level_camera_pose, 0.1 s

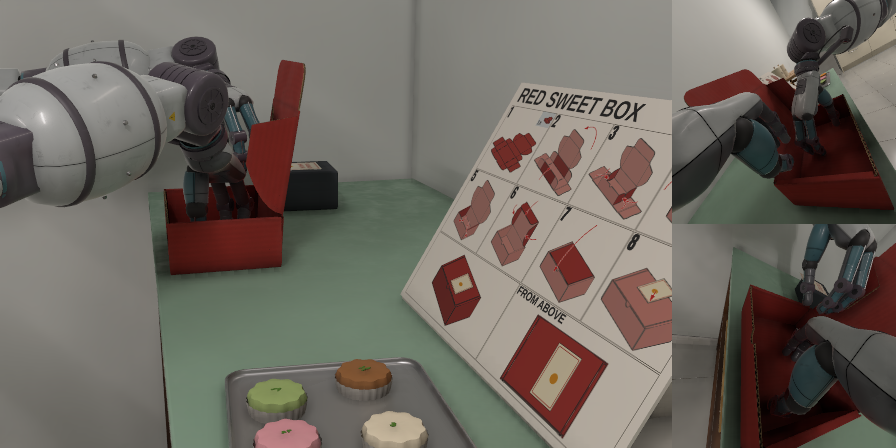R -178 296 1040, 0 100 0, 28 0 96, 81, tips 21 7 153, 30 108 154, 6 107 154. L -158 204 1162, 24 91 -34, -52 42 75, 23, tips 21 -37 153, 30 -79 154, 5 -81 155. Base. Camera 318, 0 25 97, 100 0 0
R456574510500600500528500596081t500500500i500500500m500500500 L460551541524591466448542575023t500500500i500500500m500500500 B500500500

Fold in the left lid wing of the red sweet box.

R455578510500600499528501596079t501503500i500499500m500500501 L456551541526591468442541570023m501500500
